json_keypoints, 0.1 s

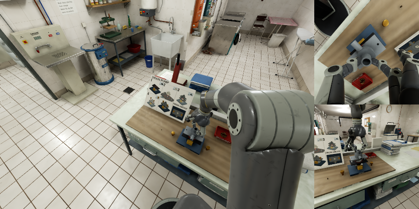R 492 323 188, 1 1 -100, 54 84 2, 24, tips 0 -25 175, 30 95 176, 0 22 177, -30 97 175. Camera -1 212 873, 50 48 -72, 69 -72 0
{"arm": {"points": [490.9, 321.8, 308.3, 480.5, 304.8, 187.9, 504.2, 341.7, 188.6], "thumb": [0.0, -25.4, 175.1], "index": [30.3, 94.8, 176.1], "middle": [0.0, 21.8, 177.5], "ring": [-30.3, 97.0, 175.3]}}

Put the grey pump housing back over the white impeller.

{"arm": {"points": [490.3, 321.5, 309.0, 483.7, 310.7, 188.8, 499.5, 335.4, 189.3], "thumb": [0.0, -17.5, 172.5], "index": [30.3, 95.1, 176.0], "middle": [0.0, 8.4, 172.8], "ring": [-30.3, 94.3, 176.3]}}
